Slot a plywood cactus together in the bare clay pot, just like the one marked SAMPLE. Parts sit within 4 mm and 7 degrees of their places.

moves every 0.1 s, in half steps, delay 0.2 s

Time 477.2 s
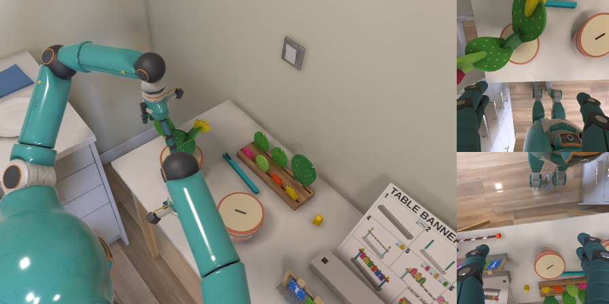C549 R482701362500600499443501582126t500425646i512574647m488574647e506661294 L458702439499600500557500418126t500575645i512426647m488426647e392662467

hold
R499492499e515512511 L499492499e509512508
R497476497501500499500e531524529 L497474497501500499500e523524519
R499462499e534520537 L499460499e531520520
R500456500e526510537 L500454500e530510512
R500460500e517508535 L500462500e527506506
R501478501499500501500e514514529 L501480501499500501500e519506504
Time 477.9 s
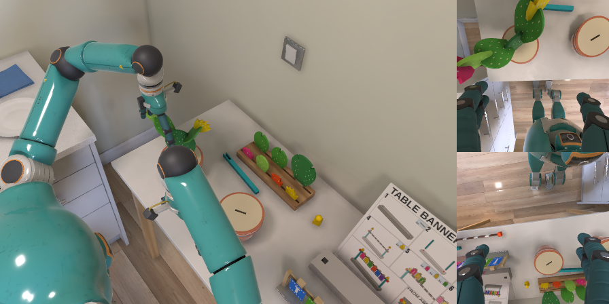C549 R481694362501600500443500582126t500425646i512574647m488574647e511664299 L457694439500600501557500418126t500575645i512426647m488426647e396665469

R503498503e509516522 L504498504
R503504503499500501500e505510507 L503506503499500501500
hold
hold
hold
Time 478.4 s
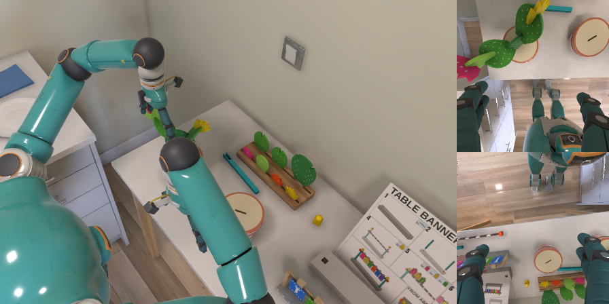C549 R482691362500600500443500582126t500425646i512574647m488574647e514667305 L458692439499600499557500418126t500575645i512426647m488426647e400667470

R500500500t500505500i500495500m500495500 L492472503e488472492
Rt500512500i500488500m500488500 L482444508e471446484
Rt500511500i500489500m500489500 L475426509e459430476
Rt500510499i500490499m500490499 L472422510e458426469
Rt500507499i500490499m500490499 L475426509e460430466
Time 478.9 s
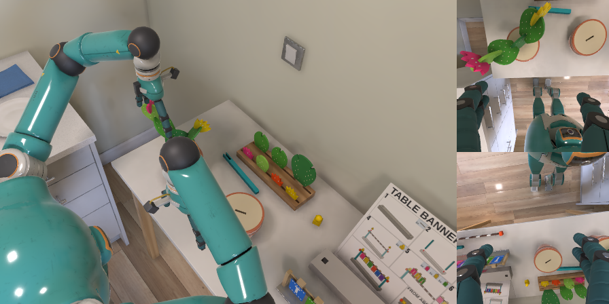C549 R482690362500600500443500582114t500434646i512565647m488565647e514667305 L455683440499600499557500418126t500575645i512426647m488426647e397661469

Rt500506500i500489500m500489500 L479440508e466442469
Rt500506500i500488500m500488500 L485458508e475458474
Rt500506500i500487500m500487500 L490472505e482472481
Rt500507500i500488500m500488500 L494486503
Rt500508500i500488500m500488500
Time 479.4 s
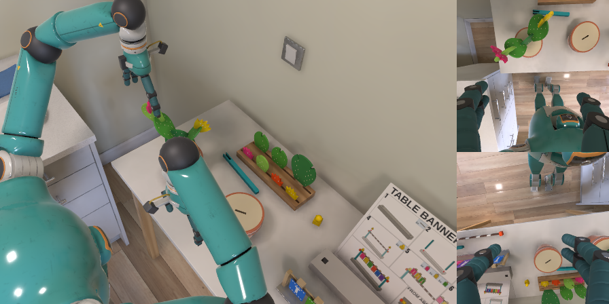C549 R481690362500600500443500582087t500445646i512548647m488548647e514667305 L450667442499600499557500418126t500575645i512426647m488426647e387644461

Rt500509500i500488500m500488500
Rt500509500i500488500m500488500
Rt500509500i500488500m500488500
Rt500511500i500488500m500488500
Rt500512500i500490500m500490500
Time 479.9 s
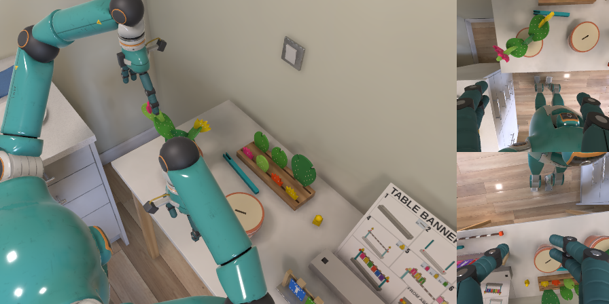C549 R482690362500600500443500582056t500457646i512530647m488530647e514667305 L449666443499600499557500418126t500575645i512426647m488426647e386643459

Rt500512500i500495500m500495500
Rt500512500i500497500m500497500 B502500502
Rt500509500i500499500m500499500 B512500511
Rt500505499i500494499m500494499 B526499524
Rt500502500i500499500m500499500 B540499538
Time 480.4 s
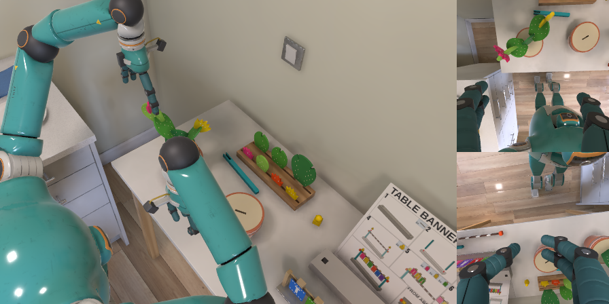C549 R482690364501600500442500582027t500476646i512519647m488519647e516667308 L449666444500600499558500418126t500575645i512426647m488426647e386643460

Rt500504499i500497499m500497499 B551500547
Rt500512497i500493498m500493498 B557500552
Rt500501500i500501500m500501500 B557500552
Rt500499501i500503501m500503501 B552500549
B542500541
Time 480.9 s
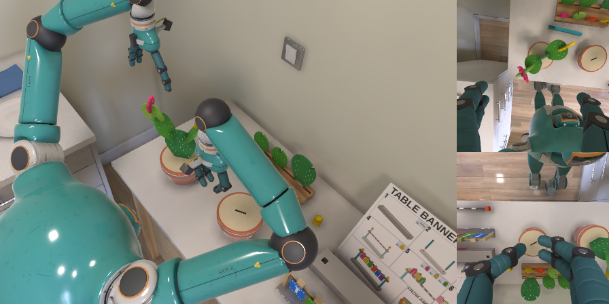C549 R500690396500600500429500570012t500484644i512514645m488514645e542667346 L453666469500600499571500430126t500575645i512426647m488426647e387643474

B530500529
B515500515
Ri500501500m500501500
hold
hold
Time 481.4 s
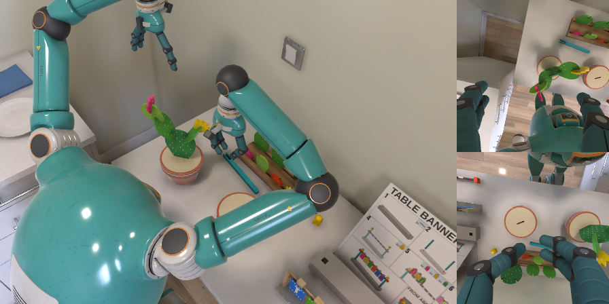C549 R506690415500600499423500563020t500481645i512518647m488518647e553667368 L452666483500600499577500437126t500575645i512426647m488426647e387643481

hold
hold
hold
hold
hold
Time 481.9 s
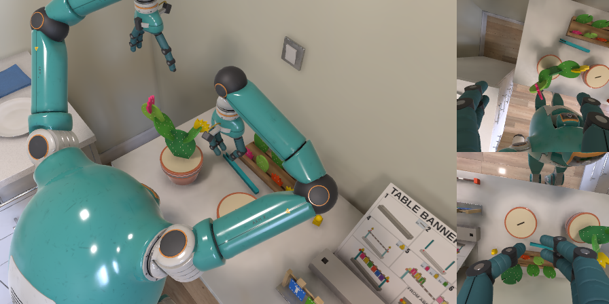C549 R505690414500600500423500563021t500481645i512518647m488518647e552667368 L452666482500600499577500437126t500575645i512426647m488426647e386643481

hold
R506502503500498500500
R527508514500486500500e505502486
R555514529500470500500e505498477
R582518543500456500500e505496474
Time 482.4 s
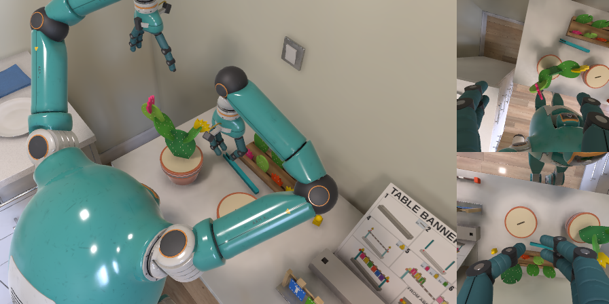C549 R506691414500600500421500562021t500481645i512518647m488518647e553667368 L452666482500600499577500437126t500575645i512426647m488426647e387643481

R601524555500448500500e502492477
R608528557501444501500e498486482
R610532555501442501500e494484495
R610534555501442499500e495494512
R607540552503442497500e501516528
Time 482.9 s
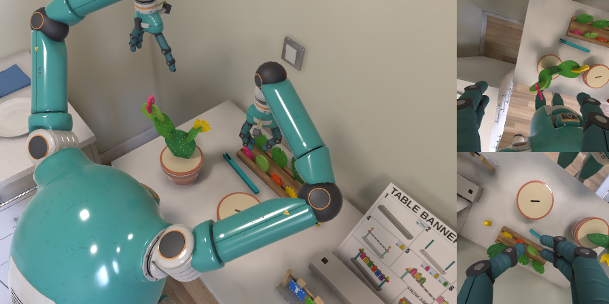C549 R531697428498600499402499521021t500481645i512519647m488518647e553665362 L452666482500600499577500437126t500575645i512426647m488426647e387643481

R605550551503442500500e506534535
R604556547503442500500e504536539
R592562542501444499500
R578570537501448499500
R556568527501456499500
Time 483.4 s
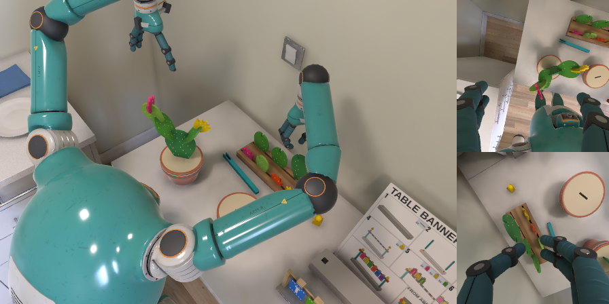C549 R559709442498600499405498468021t500481645i512519646m488519647e553670370 L452666482500600499577500437126t500575645i512426647m488426647e386642481

R536562517501464499500
R517550511501474499500
R506534505501484499500
R501516501
R500506500500498500500
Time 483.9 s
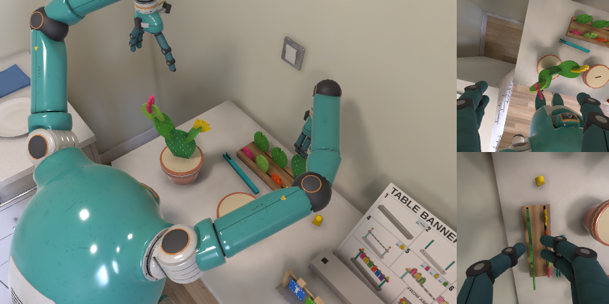C549 R571725447498600498422498438021t500481645i512519647m488519647e554680377 L452666482500600499577500437126t500575645i512426647m488426647e386643481

hold
hold
R501518501
R501538501
R503550503
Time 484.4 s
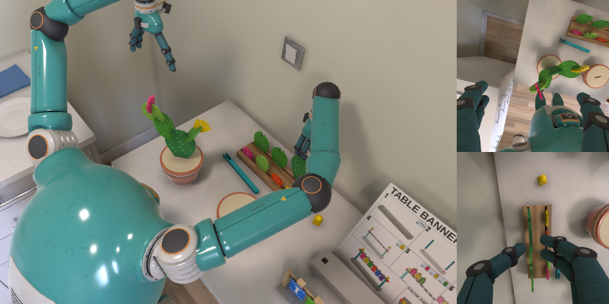C549 R571727447499600499423498436021t500481645i512519647m488519647e554681377 L452666482500600499577500437126t500575645i512426647m488426647e386643481

R504552501t500504500i500496500m500496500e506518497
R503548503t500505500i500495500m500495500e503512497
R501538501i500495500m500495500e503514500
R500520503t500505500i500495500m500495500
Rt500505500i500495500m500495500
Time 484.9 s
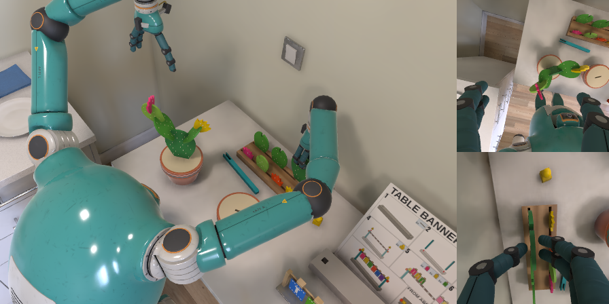C549 R571740448498600498423498436013t500484645i512515647m488515647e555686376 L452666482500600499577500437126t500575645i512426647m488426647e387643481

R500500500t500505500i500495500m500495500
Rt500505500i500495500m500495500
Rt500499500i500498500m500498500
Rt500506497i500496498m500496498
R500498500t500512494i500492496m500492496
R500480500t500517491i500489494m500489494
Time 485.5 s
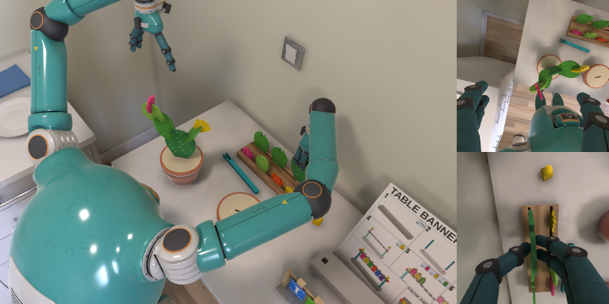C549 R571742448498600499423498436003t500489646i512510647m488510647e555687376 L452666482500600499577500437126t500575645i512426647m488426647e386643481

R499458499t500515493i500489495m500489495
R493444493500498500500t500515493i500489495
R484436488500494500500m500489495
R462428476499486501500
R439422460499478501500
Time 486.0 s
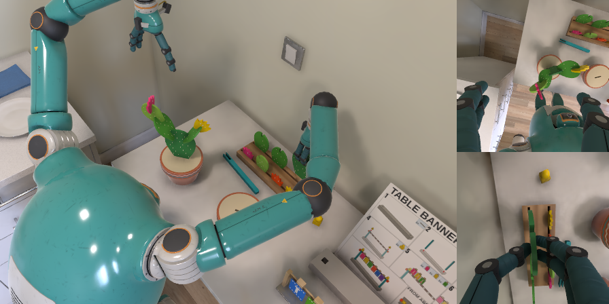C549 R571734447498600498423498436001t500491645i512509646m488509646e555684376 L452666482500600499577500437126t500575645i512426647m488426647e386643481

R424428449499474501500e505460450
R416438444499474501500e505464450
R410450438497474503500e501470452
R407460436497472503500
R404474433494472503500
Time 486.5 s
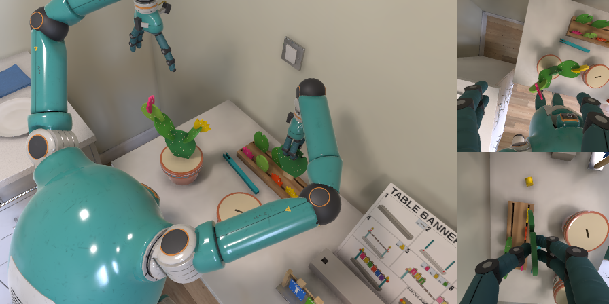C549 R554715436499600498437497422001t500491645i512509646m488509646e556674365 L452666482500600499577500437126t500575645i512426647m488426647e386642481

R404482433497474503500
R410502433497474503500e500490462
R418518438496476504500
R436530454497486503500
R456538468499494504500
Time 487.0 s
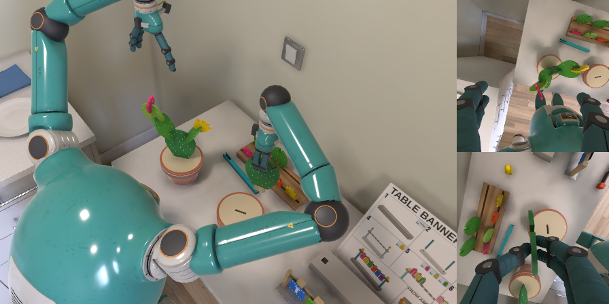C549 R529709417499600495459495409001t500491645i512509646m488509646e556670353 L452666482500600499577500437126t500575645i512426647m488426647e387643481

R474536481
R487528491
hold
R499504499
hold
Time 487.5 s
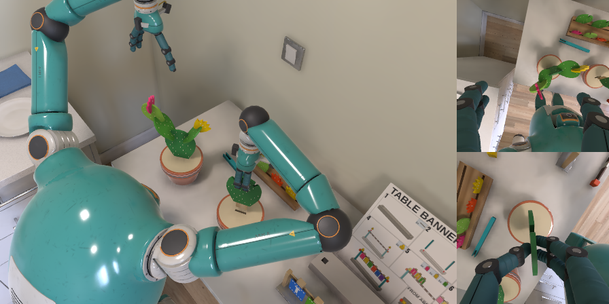C549 R519718409498600494465494406001t500491645i512509646m488509646e557672349 L452666482500600499577500437126t500575645i512426647m488426647e387643481

hold
R499508501499500499500
R499514501497502497500
R500516500497502497500
R500516500
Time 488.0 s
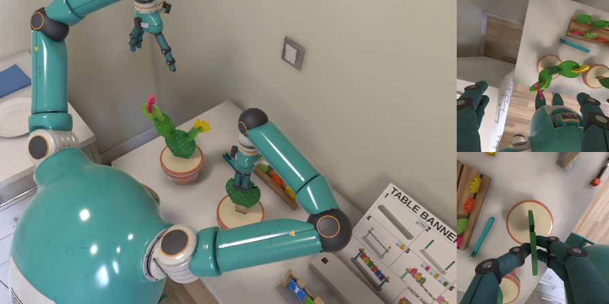C549 R518719409498600493465493407001t500491645i512509646m488509646e558672349 L452666482500600499577500437126t500575645i512426647m488426647e387643481

R500518500
R500522500
R500524500
R500526500e500500497
R500522500e500502500
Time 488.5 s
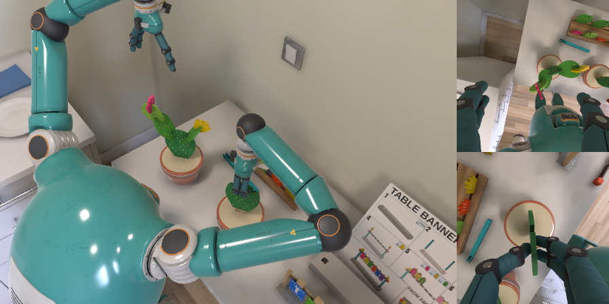C549 R518725409499600492464493407001t500491645i512509646m488509646e558674350 L452666482500600499577500437126t500575645i512426647m488426647e387643481

R500516500
R500510500
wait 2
Rt500507497i500494498m500494498
Rt500499500i500499500m500499500
Rt500498500i500501500m500501500
Rt500498500i500503500m500503500
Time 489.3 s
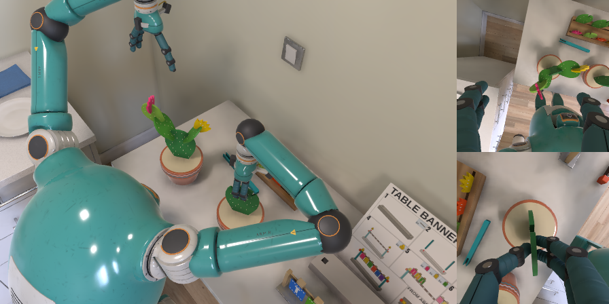C549 R518729409499600493464493407001t500491645i512509646m488509646e558675350 L452666482500600499577500437126t500575645i512426647m488426647e387643481

Rt500497500i500504500m500504500
Rt500493500i500508500m500508500
Rt500493500
hold
hold
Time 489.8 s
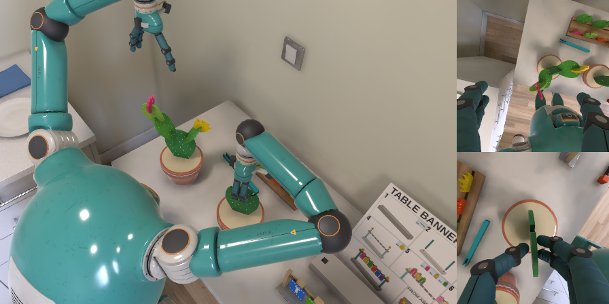C549 R518729409499600493464493407013t500484645i512515646m488515646e559676350 L452666482500600499577500437126t500575645i512426647m488426647e387643481

hold
R500488500
R500468500
R500454500
R500448500
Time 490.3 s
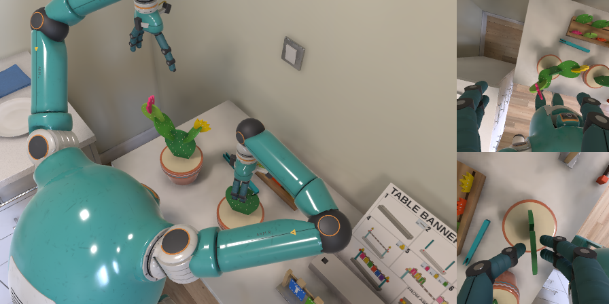C549 R518727409499600492464493407020t500481645i512518646m488518646e558675350 L452666482500600499577500437126t500575645i512426647m488426647e387643481

R508444512500502500500
R521440539500508500500
R538450565500516500500e489480547
R553470590501520499500e487486564
R561492602501522499500e489502571
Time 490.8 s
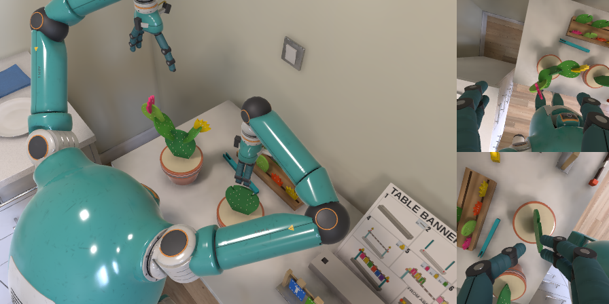C549 R521712414498600493460493408020t500481645i512518646m488518646e557671353 L452666482500600499577500437126t500575645i512426647m488426647e387643481

R566516605500522500500e489518580
R566534605501522499500e486520577
R563546599501522499500e482522573
R560560594501522499500e479528576
R559568592503522497500
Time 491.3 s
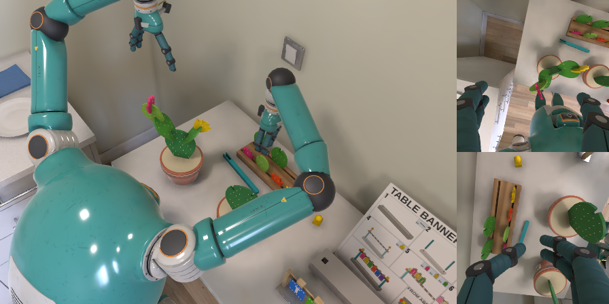C549 R538714442496600493443492419020t500481645i512518646m488518646e553672372 L452666482500600499577500437126t500575645i512426647m488426647e386642481

R554574586503522497500
R548580575501522499500
R539580558501518499500
R527574541503514497500
R518560528503508497500
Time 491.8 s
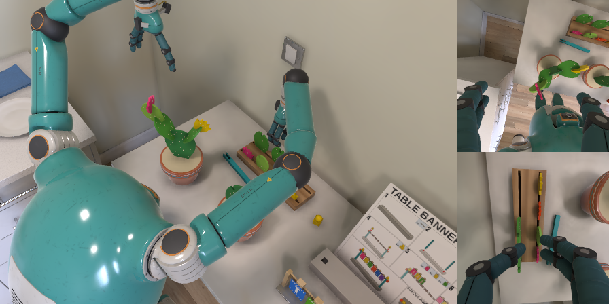C549 R552733465495600494427492432020t500481645i512518646m488518646e545682393 L452666482500600499577500437126t500575645i512426647m488426647e387643481

R509542514
R504526504
hold
hold
R500500500
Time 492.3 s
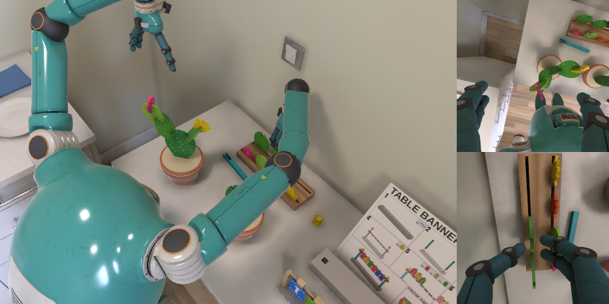C549 R555745470496600495424494436020t500481645i512518646m488518646e541690400 L452666482500600499577500437126t500575645i512426647m488426647e387643481

hold
R500514500
R500538500500502500500
R500552500t500504500i500495500m500496500e503520500
R501552501
R500540500m500496500
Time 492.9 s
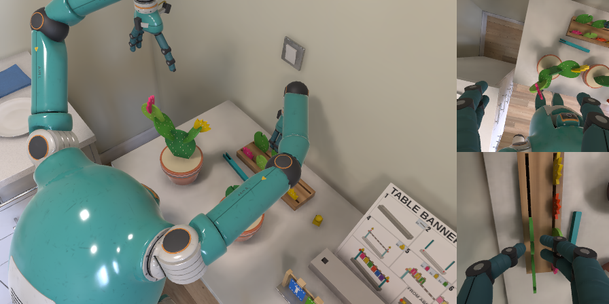C549 R555749470496600495423494436020t500481645i512518646m488518646e541692400 L452666482500600499577500437126t500575645i512426647m488426647e387643481

R500520500t500504500i500495500m500496500
Ri500495500m500496500
Rt500504500i500495500m500496500
Rt500504500i500495500m500495500
Rt500504500i500495500m500495500
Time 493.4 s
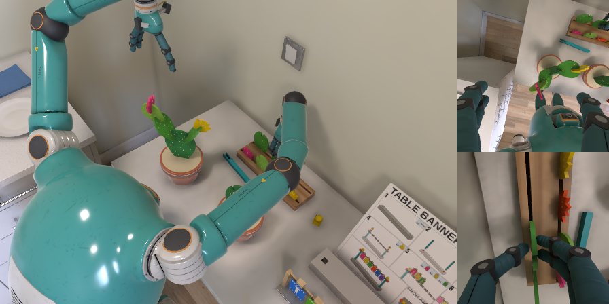C549 R555757470496600495423494436007t500487645i512511647m488512646e542696400 L452666482500600499577500437126t500575645i512426647m488426647e387643481

Rt500499500i500500499m500495500
R500490500t500503499i500497499m500498499
R500470500t500509496i500493497m500495497
R501450496502504504500t500516492i500488495m500491495
R501438487502512507500t500516492i500488494m500489495
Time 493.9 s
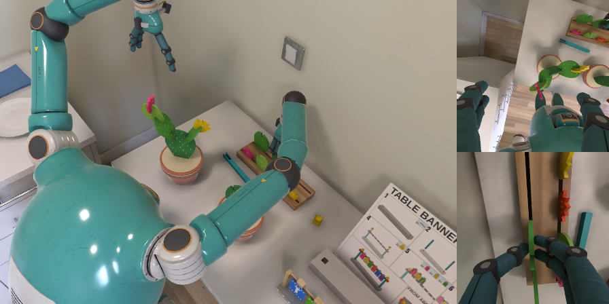C549 R555756470496600495423494436004t500488646i512509647m488508647e542695400 L452666482500600499577500437126t500575645i512426647m488426647e387643481

R503426470503522511500
R504412449505532518500i500488495e540456436
R504406430505536521500
R502408418504538522500
R501414411501538525500
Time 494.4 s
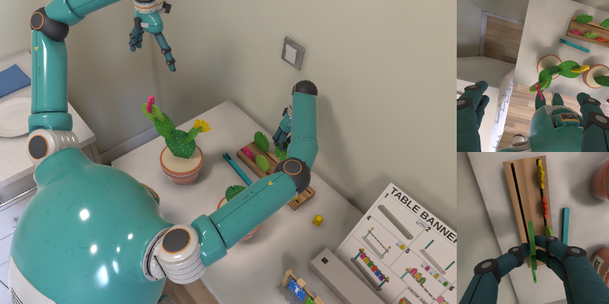C549 R556735462485599501413487452001t500490645i512508646m488508646e550684386 L452666482500600499577500437126t500575645i512426647m488426647e387643481

R496418407500538527500
R492426403497538527500e523476393
R489432397497536527500e517476390
R483440395495536528500
R476450391493536529500
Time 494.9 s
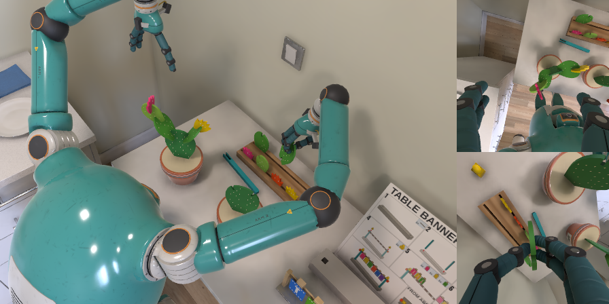C549 R555715440467594509407469482001t500490645i512508646m488508646e557679364 L452666482500600499577500437126t500575645i512426647m488426647e386643481

R469464392493534529500
R462480397493530529500
R457498414493526526500
R458514437491522522500
R463522460492516517500
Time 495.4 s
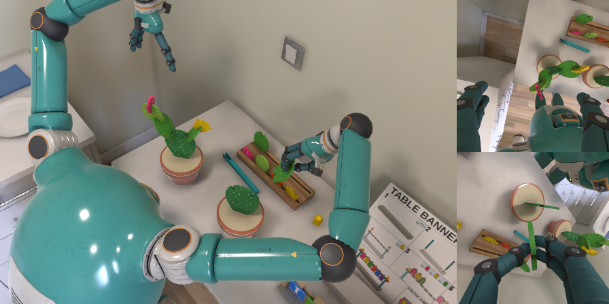C549 R547703411449584518416447513001t500490645i512508646m488508646e558677332 L452666482500600499577500437126t500575645i512426647m488426647e386643481

R474524481496510513500
R486518495498506509500
R496508499
hold
R500500500
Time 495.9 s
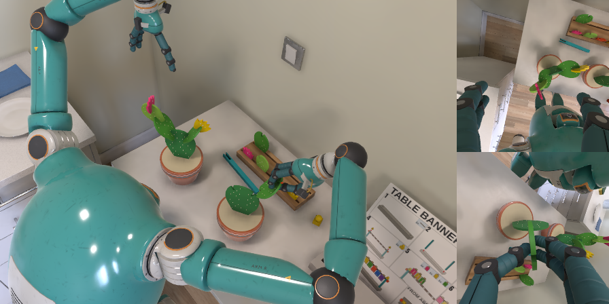C549 R539707401441578522428437527001t500490645i512508646m488508646e553677318 L452666482500600499577500437126t500575645i512426647m488426647e386643481

hold
R499502501499500501500
R496508502497500506500
R493512502499500507500
R493512502499500504500
R492512503
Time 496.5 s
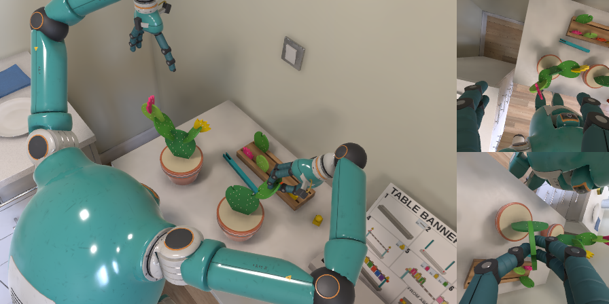C549 R538708401439577521429436528001t500490645i512508646m488508646e554677318 L452666482500600499577500437126t500575645i512426647m488426647e386643481

R489516506
R486520506
R485522505
R487520505
R490516505
